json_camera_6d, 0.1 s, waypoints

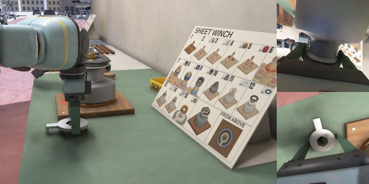R -170 78 754, -3 96 27, -30 -26 92, 95. L -151 -78 920, 47 44 -77, 88 -12 47, 105. Base. Camera 1110, 1 -96 -27
{"right": {"position": [-0.170, 0.078, 0.754], "rotation": [-0.955, 0.049, -0.293, -0.295, -0.263, 0.919], "gripper": 0.095}, "left": {"position": [-0.151, -0.078, 0.920], "rotation": [-0.116, 0.893, 0.435, 0.876, -0.115, 0.469], "gripper": 0.105}, "base": [0.000, 0.000, 0.000]}

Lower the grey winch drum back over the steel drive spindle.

{"right": {"position": [-0.170, 0.078, 0.754], "rotation": [-0.955, 0.049, -0.293, -0.295, -0.263, 0.919], "gripper": 0.095}, "left": {"position": [-0.151, -0.079, 0.920], "rotation": [-0.115, 0.893, 0.434, 0.876, -0.115, 0.469], "gripper": 0.105}, "base": [0.000, 0.000, 0.000]}
